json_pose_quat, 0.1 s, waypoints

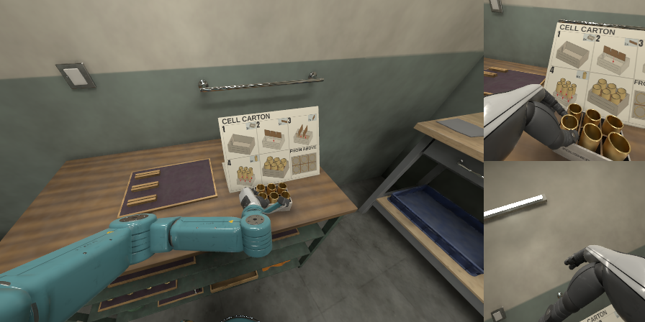R 426 3 592, 34 90 -26, 91 -25 34, 96, tips 15 -12 123, 21 106 124, 4 106 125. L 495 -9 70, 58 -45 -68, -61 -79 0, 16, tips 15 -25 124, 15 -66 125, 7 -45 63. Base. Camera 153 12 545, 73 10 -67, 14 -99 0
{"right": {"position": [0.426, 0.003, 0.592], "rotation": [0.249, -0.563, -0.560, -0.554], "gripper": 0.096, "thumb": [0.015, -0.012, 0.123], "index": [0.021, 0.106, 0.124], "middle": [0.004, 0.106, 0.125]}, "left": {"position": [0.495, -0.009, 0.070], "rotation": [0.129, 0.867, -0.297, 0.379], "gripper": 0.016, "thumb": [0.015, -0.025, 0.124], "index": [0.015, -0.066, 0.125], "middle": [0.007, -0.045, 0.063]}, "base": [0.000, 0.000, 0.000]}

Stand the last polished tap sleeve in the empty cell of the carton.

{"right": {"position": [0.426, 0.003, 0.591], "rotation": [0.249, -0.562, -0.560, -0.555]}, "left": {"position": [0.495, -0.009, 0.067], "rotation": [0.126, 0.870, -0.295, 0.374], "gripper": 0.001, "thumb": [0.016, -0.038, 0.121], "index": [0.017, -0.053, 0.122]}}
